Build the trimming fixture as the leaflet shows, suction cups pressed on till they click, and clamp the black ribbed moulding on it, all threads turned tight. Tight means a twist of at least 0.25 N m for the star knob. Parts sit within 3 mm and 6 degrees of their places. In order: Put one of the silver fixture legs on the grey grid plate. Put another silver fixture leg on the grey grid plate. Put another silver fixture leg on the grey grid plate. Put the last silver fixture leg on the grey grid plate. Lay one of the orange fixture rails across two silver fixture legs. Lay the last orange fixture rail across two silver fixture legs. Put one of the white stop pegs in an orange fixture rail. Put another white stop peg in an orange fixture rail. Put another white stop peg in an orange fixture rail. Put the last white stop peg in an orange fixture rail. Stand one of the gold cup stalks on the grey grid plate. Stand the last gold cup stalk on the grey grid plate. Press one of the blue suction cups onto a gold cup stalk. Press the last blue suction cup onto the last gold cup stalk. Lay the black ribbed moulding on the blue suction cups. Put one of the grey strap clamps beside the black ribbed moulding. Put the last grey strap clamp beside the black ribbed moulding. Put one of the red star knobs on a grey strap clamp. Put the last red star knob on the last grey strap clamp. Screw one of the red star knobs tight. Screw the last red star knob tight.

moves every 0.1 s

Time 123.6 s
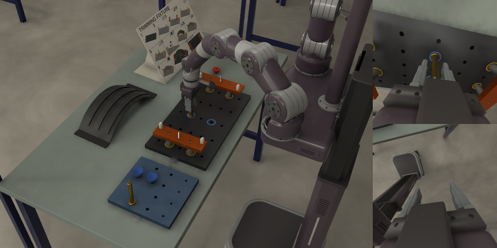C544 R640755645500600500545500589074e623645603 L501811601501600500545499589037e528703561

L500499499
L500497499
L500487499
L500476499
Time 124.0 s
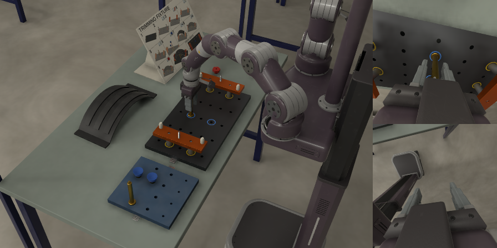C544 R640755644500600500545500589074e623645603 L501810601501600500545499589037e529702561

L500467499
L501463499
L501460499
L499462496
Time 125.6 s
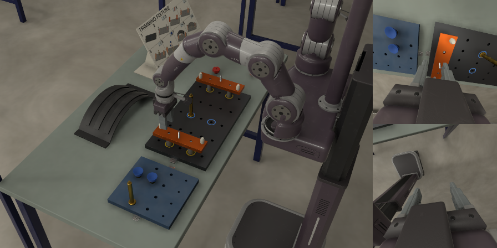C544 R640755644500600500545500589074e623645603 L475786546501600501545498589037e517677526

L476500446
L476500446
L475500446
L476500446
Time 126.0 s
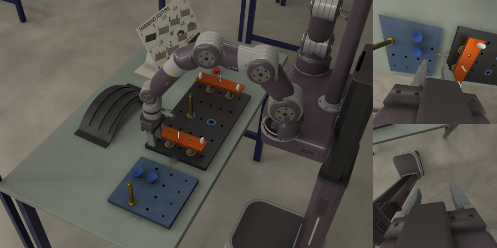C544 R640755644500600500545500589074e623645603 L465786524501600501545498589037e511679513

L476500446
L476500446
L476500446
L476500447
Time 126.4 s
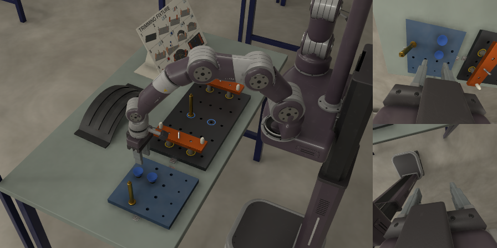C544 R640755644500600500545500589074e623645603 L455786503501600501545498589037e506683501

L478500450
L481501456
L486505469
L492510481499500501500
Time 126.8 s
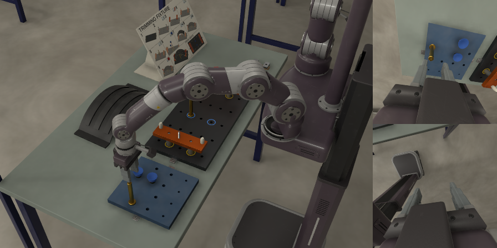C544 R640755644500600500545500589074e623645603 L447787485501600501545498589037e503690492

L496508492
hold
hold
hold
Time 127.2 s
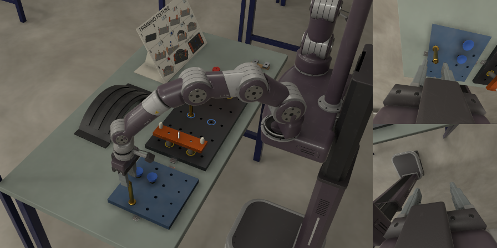C544 R640755644500600500545500589074e623645603 L446789483501600501545499589037e502692491

hold
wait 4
L501499501
hold
hold
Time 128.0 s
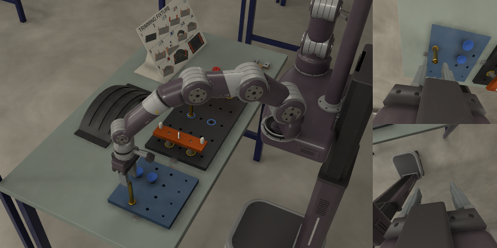C544 R640755644500600500545500589074e623645603 L446789484500600500545499589037e502692491

hold
L501509501
L501519503
L501526503
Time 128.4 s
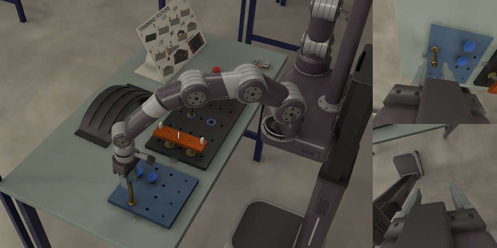C544 R640755644500600500545500589074e623645603 L446795484501600500545499589037e501695491

L501528501
L501529500
L501528499
L501524500
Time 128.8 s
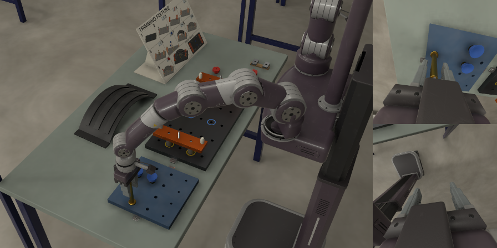C544 R640755644500600500545500589074e623645603 L446807484501600500545499589037e499704491

L501519500
L501510500
L501503500
hold
hold
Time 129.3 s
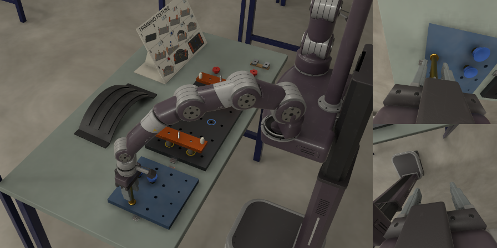C544 R640755644500600500545500589074e623645603 L446811484500600500545499589037e498708491

L501499500500500500462
hold
hold
hold
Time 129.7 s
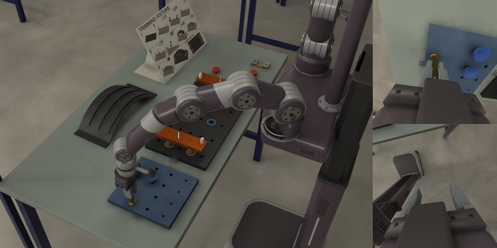C544 R640755644500600500545500589074e623645603 L445811484500600500545500589015e498708491

hold
hold
L501488500
L501475500
L501460501
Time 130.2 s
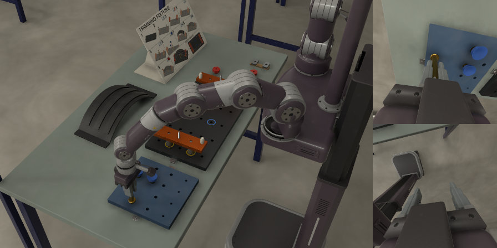C544 R639755644500600500545500589074e623645603 L445807484500600500545500589015e499705491

L503453502
L510452509
L519458519
L529472529
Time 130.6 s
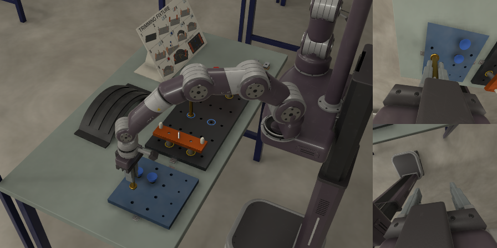C544 R640755644500600500545500589074e623645603 L448791487500600500545500589015e504688493

L536485536
L539495540
L538498542
L537499542
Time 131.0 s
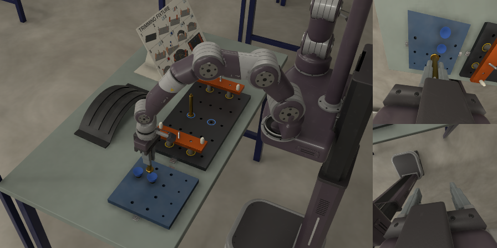C544 R640755644500600500545500589074e623645603 L464785503500600500545500589015e511677502

L536499543
L535499544
L533499545
L532499545
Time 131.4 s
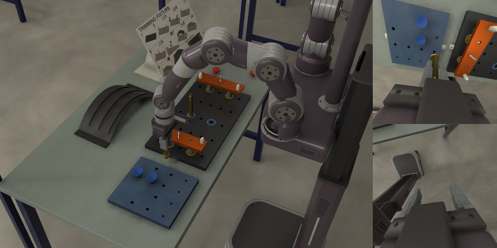C544 R640755644500600500545500589074e623645603 L478785521500600499545500590015e518672513

L532499546
L531499546
L531499546e518498525
Re501501500 L531500547e520500525
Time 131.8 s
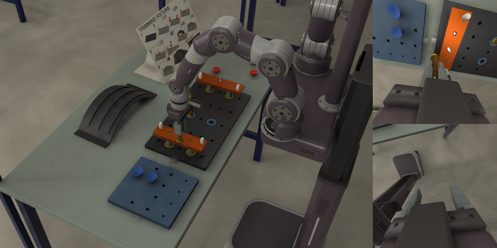C544 R640755644500600500545500589074e622645603 L491785540500600499545501589015e525670524

L530499547e518501524
L530499547e516500526
L530500547
L530499547
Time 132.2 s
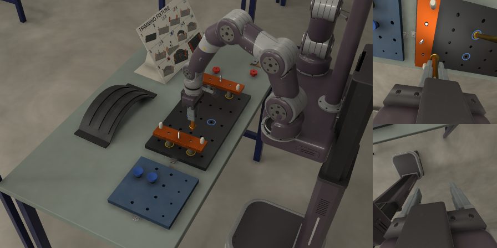C544 R640755644500600500545500589074e623644603 L502785557500600499545501590015e533670535

L530499546
L530499546
L529501546
L528510544
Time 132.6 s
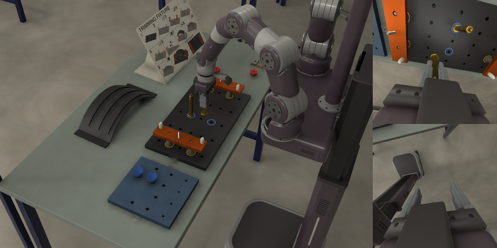C544 R640755644500600500545500589074e623645603 L516786578500600499545501590015e540672545

L525520539
L517531526
L509536513
L503532504
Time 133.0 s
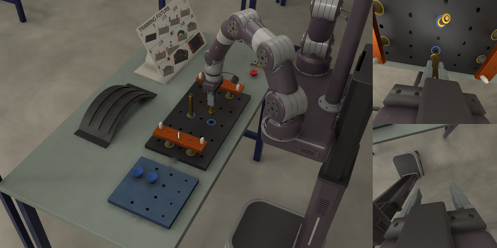C544 R640756645500600500545500589074e623644603 L523797590501600499545501589015e541682556

L500523501
L500512499
L501504499
hold
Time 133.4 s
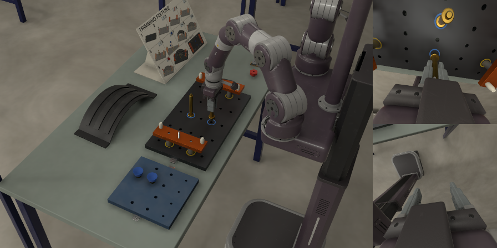C544 R640755644500600500545500589074e623644603 L523804590501600500545500589015e540687558

L500499499
hold
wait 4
L500499498
hold
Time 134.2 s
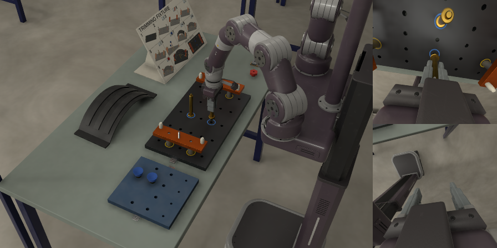C544 R640755644500600500545500589074e623645603 L523804590501600500545500589015e540687558

hold
hold
L500503498
L500506497
L500507497
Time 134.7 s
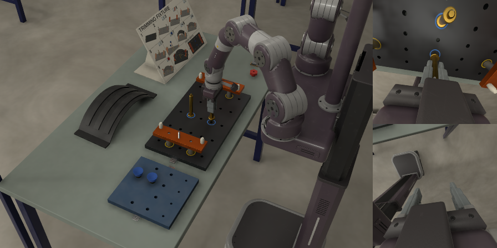C544 R640755644500600500545500589074e623645603 L523805590501600500545500589015e540688558

L500505499
L500505499
L500504499
hold
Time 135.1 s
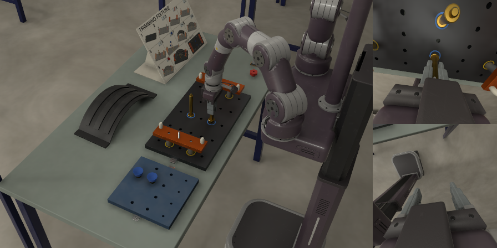C544 R640755644500600500545500589074e623644603 L523808590501600500545499589015e539690559

hold
hold
L500505499
L500510499
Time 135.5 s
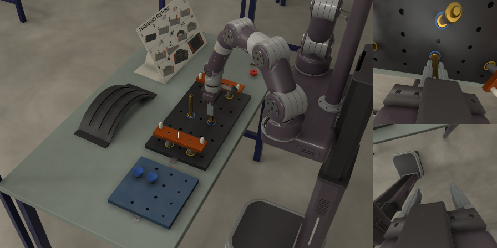C544 R640755644500600500545500589074e623644603 L523810590501600500545500589015e539691559

L501508498
L501502498501500501522
hold
L500499499500500500500
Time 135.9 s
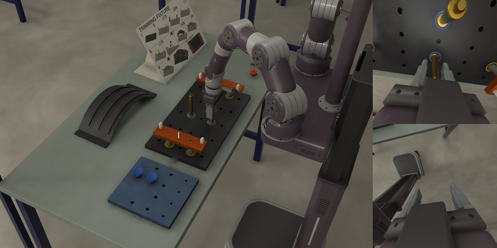C544 R640755644500600500545500589074e623644603 L523811589500600501545499589037e539693559

hold
L499498499
L500488499
L500477499
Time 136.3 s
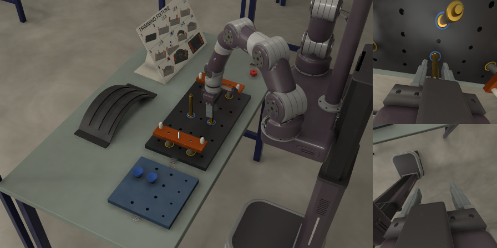C544 R640755645500600500545500589074e623645603 L523808590500600500545500589037e539691559

L500468499
L500465499
L500463499
L498464497500500500503
